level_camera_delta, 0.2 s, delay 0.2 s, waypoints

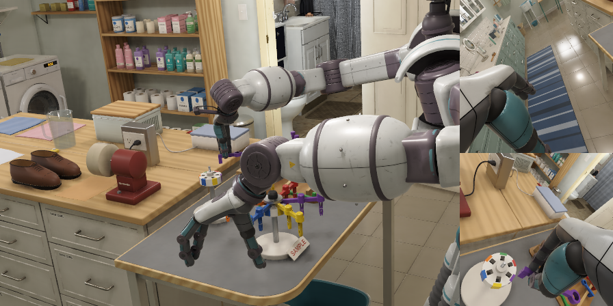R -86 714 1939, 0 100 -2, -7 2 100, 4, tips 21 43 153, 29 67 155, 6 68 154. L -68 618 1065, 0 100 0, 94 0 -33, 119, tips 21 14 152, 30 -130 154, 6 -130 154. Base. Camera 952, -3 35 94, 100 9 0

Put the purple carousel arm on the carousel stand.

R489520495501511500496t503524491i500483493m500492496 L501499501500500500500 B500500500
